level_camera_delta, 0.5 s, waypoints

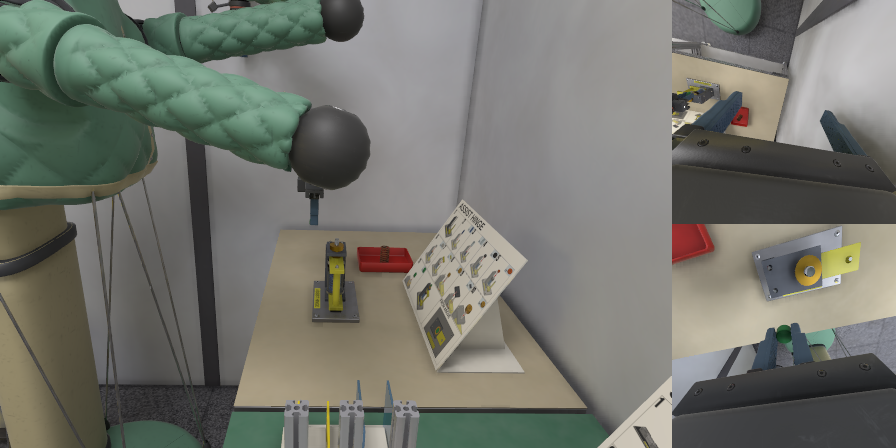R -46 381 1120, 0 100 0, 3 0 -100, 20. L -315 -39 1563, 0 100 0, -2 0 100, 110. Base. Camera 602, 1 33 94, 100 -3 0

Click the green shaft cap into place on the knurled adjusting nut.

R562516453500500500480 L500500501500500500500 B500500500
